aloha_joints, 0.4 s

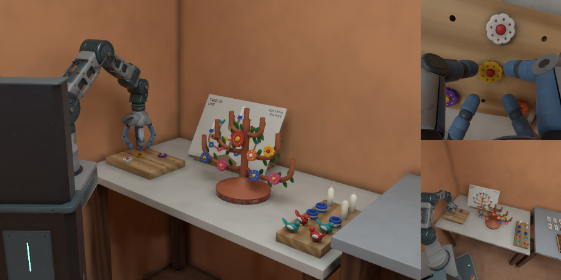R joints -12 41 45 87 0 48 -45, 618 -182 84, 1 0 -100, 96 28 1, 53, tips 0 -36 157, 36 0 157, 0 36 158, -36 0 157. Torso joints 574. Base. Camera -1284 -445 712, 95 -2 -30, -2 -100 2
[-0.209, 0.712, 0.778, 1.511, -0.004, 0.846, -0.779, 0.33, 0.000, -0.036, 0.157, 0.036, 0.000, 0.157, 0.000, 0.036, 0.158, -0.036, 0.000, 0.157, 0.574, 0.000, 0.000, 0.000]

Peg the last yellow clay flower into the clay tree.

[-0.242, 0.755, 0.851, 1.482, -0.004, 0.802, -0.789, 0.33, 0.000, -0.036, 0.157, 0.036, 0.000, 0.157, 0.000, 0.036, 0.158, -0.035, 0.000, 0.157, 0.574, 0.000, 0.000, 0.000]
